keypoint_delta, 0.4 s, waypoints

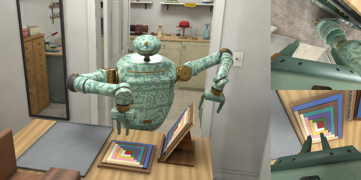R -47 666 1264, 1 100 -1, 98 -1 -19, 29. L 467 695 1643, -19 96 19, -98 -20 0, 110. Base. Camera 806, 1 33 94, 100 -2 0

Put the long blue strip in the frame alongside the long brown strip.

R475493513500501503500501503 L500500500500500500500500500 B500500500
